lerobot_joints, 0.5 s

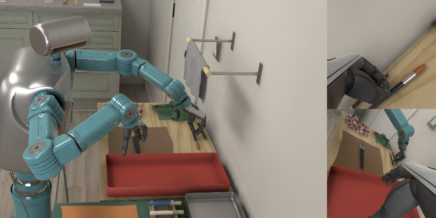R joints 132 92 -93 124 116 -76 -20, 401 -326 173, 0 0 -100, 57 82 -1, 96, tips 15 -12 123, 21 106 124, 4 106 125. L joints 105 1 -99 55 63 -63 64, 703 -4 34, 1 0 -100, -100 0 -1, 0, tips 15 -43 123, 21 -54 125, 4 -53 124. Torso joints 181. Base. Camera 262 -1662 1019, 15 87 -46, 99 -14 8
{"right_j1.pos": 132.0, "right_j2.pos": 91.8, "right_j3.pos": -93.4, "right_j4.pos": 123.8, "right_j5.pos": 116.2, "right_j6.pos": -76.0, "right_j7.pos": -20.4, "right_grip.pos": 100, "right_thumb_x.pos": 15.0, "right_thumb_y.pos": -12.0, "right_thumb_z.pos": 123.1, "right_index_x.pos": 21.2, "right_index_y.pos": 105.6, "right_index_z.pos": 124.2, "right_middle_x.pos": 4.1, "right_middle_y.pos": 106.3, "right_middle_z.pos": 125.3, "left_j1.pos": 105.4, "left_j2.pos": 1.0, "left_j3.pos": -99.3, "left_j4.pos": 55.5, "left_j5.pos": 62.5, "left_j6.pos": -63.1, "left_j7.pos": 64.4, "left_grip.pos": 0, "left_thumb_x.pos": 15.4, "left_thumb_y.pos": -42.7, "left_thumb_z.pos": 123.3, "left_index_x.pos": 21.3, "left_index_y.pos": -54.3, "left_index_z.pos": 124.7, "left_middle_x.pos": 3.9, "left_middle_y.pos": -52.7, "left_middle_z.pos": 124.5, "t1.pos": 180.9, "forward.pos": 0.0, "left.pos": 0.0, "turn_left.pos": 0.0}

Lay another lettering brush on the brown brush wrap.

{"right_j1.pos": 132.0, "right_j2.pos": 91.8, "right_j3.pos": -93.4, "right_j4.pos": 123.8, "right_j5.pos": 116.2, "right_j6.pos": -76.0, "right_j7.pos": -20.4, "right_grip.pos": 100, "right_thumb_x.pos": 15.0, "right_thumb_y.pos": -12.0, "right_thumb_z.pos": 123.1, "right_index_x.pos": 21.2, "right_index_y.pos": 105.6, "right_index_z.pos": 124.3, "right_middle_x.pos": 4.0, "right_middle_y.pos": 106.3, "right_middle_z.pos": 125.3, "left_j1.pos": 105.6, "left_j2.pos": -0.3, "left_j3.pos": -99.0, "left_j4.pos": 54.3, "left_j5.pos": 62.7, "left_j6.pos": -63.6, "left_j7.pos": 64.2, "left_grip.pos": 0, "left_thumb_x.pos": 15.2, "left_thumb_y.pos": -48.8, "left_thumb_z.pos": 122.6, "left_index_x.pos": 20.5, "left_index_y.pos": -48.1, "left_index_z.pos": 124.1, "left_middle_x.pos": 4.3, "left_middle_y.pos": -48.1, "left_middle_z.pos": 124.3, "t1.pos": 181.0, "forward.pos": 0.0, "left.pos": 0.0, "turn_left.pos": 0.0}
